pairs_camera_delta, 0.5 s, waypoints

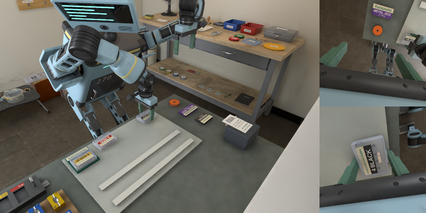R -68 43 1085, -2 81 58, -73 -41 55, 65. L 120 -283 1054, -2 82 57, -69 40 -60, 110. Base. Camera 687, 2 -82 -57

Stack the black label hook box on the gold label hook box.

R: position x=+0 y=-22 z=-17 grip=-4 | L: position x=+0 y=+0 z=+0 | base forward=+0 left=+0 turn_left=+0.0
